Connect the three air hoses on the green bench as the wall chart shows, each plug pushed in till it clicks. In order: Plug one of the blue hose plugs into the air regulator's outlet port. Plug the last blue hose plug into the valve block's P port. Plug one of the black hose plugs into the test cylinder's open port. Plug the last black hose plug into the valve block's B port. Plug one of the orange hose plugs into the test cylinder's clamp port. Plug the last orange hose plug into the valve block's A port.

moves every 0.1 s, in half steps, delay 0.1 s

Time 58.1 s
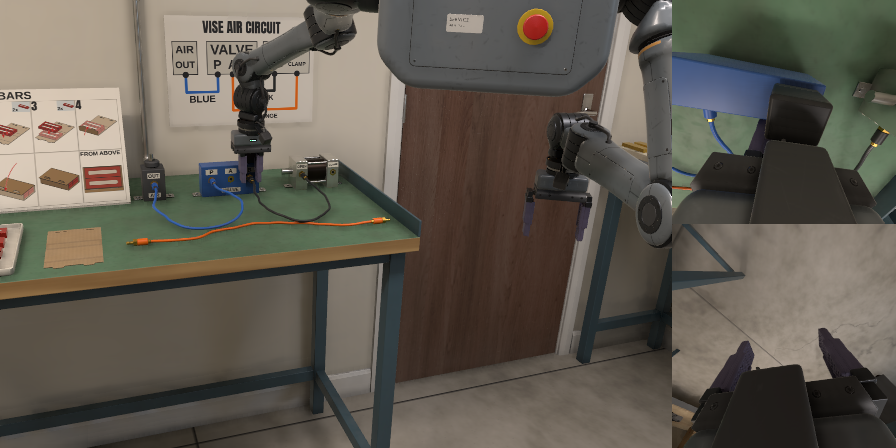C521 R614619558500600500599500483094e625574469 L446626656498600507594500535030e496522608

Le507544484
Le503540485
Le501534486
Le499536484
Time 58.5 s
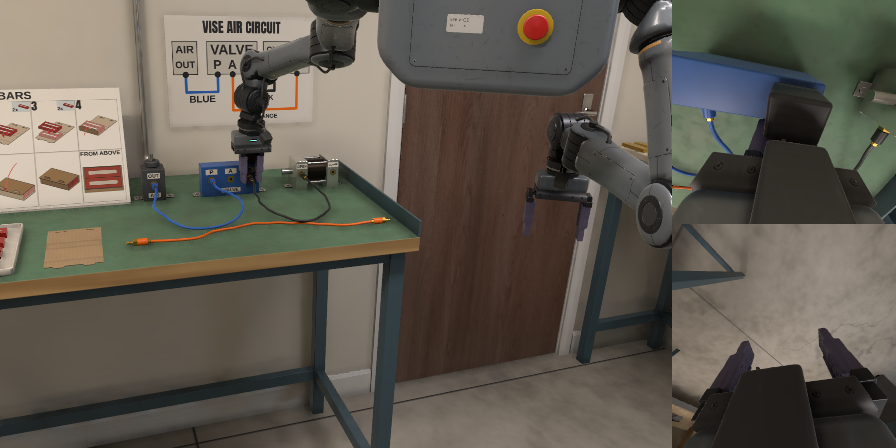C521 R614619558500600500599500483094e625574469 L447626656498600506594500535030e498531604

Le497538482
Le496538480
Le495536481
Le492534479
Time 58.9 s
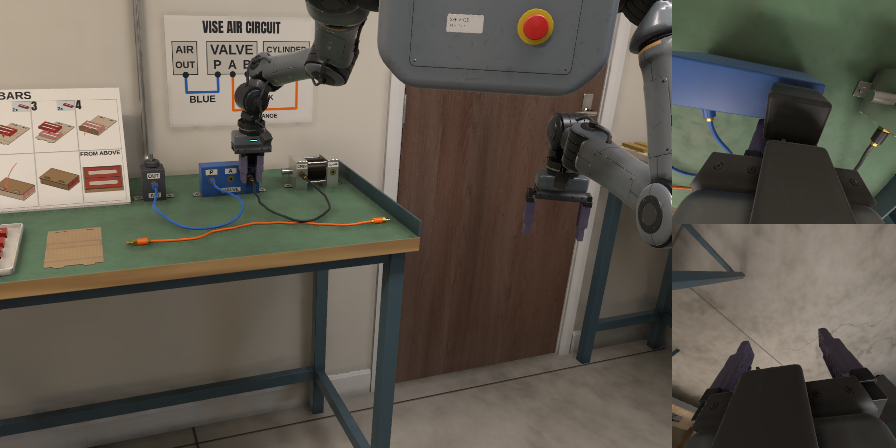C521 R614619558500600500599500483094e625574469 L447626656498600506594500535030e497539600

Le490534479
Le490534477
Le488534476
Le487532474
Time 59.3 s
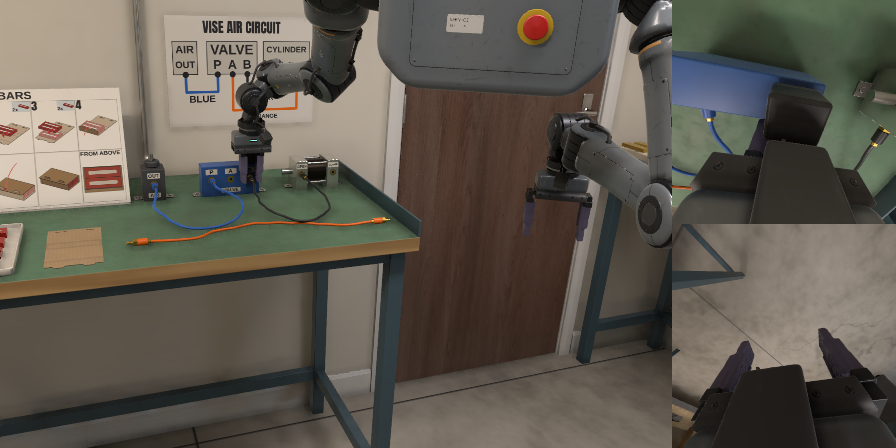C521 R614619558500600500599500483094e625574469 L447626656498600506594500535030e496546595

Le487532474
Le485534472
Le483534471
Le482532469
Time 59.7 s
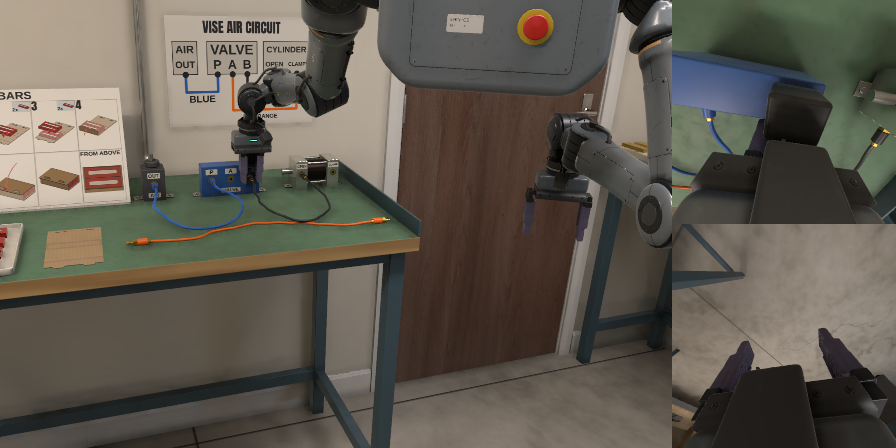C521 R614619558500600500599500483094e625574469 L447626656497600506594500535030e493553590

Le482530467
Le483530464
Le484528466
Le486526468
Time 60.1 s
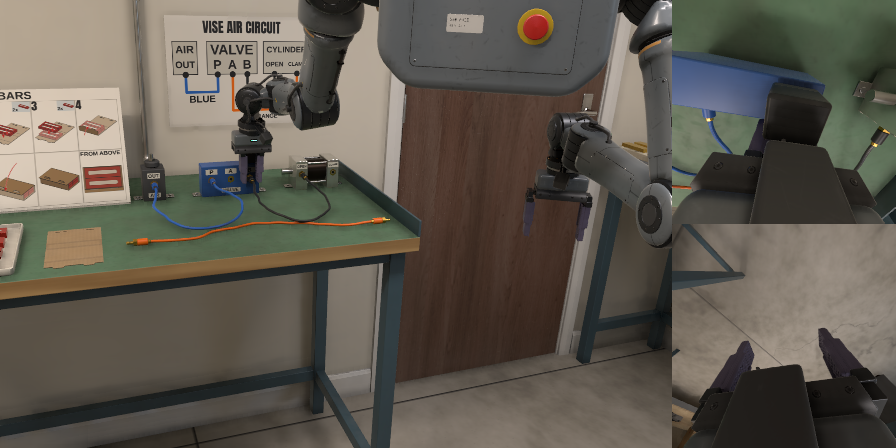C521 R614619558500600500599500483094e625574469 L447626656497600506594500535030e489560583

Le487522470
L502490498500502500500e487520470
L505470493502506500500
L517456483504514499500
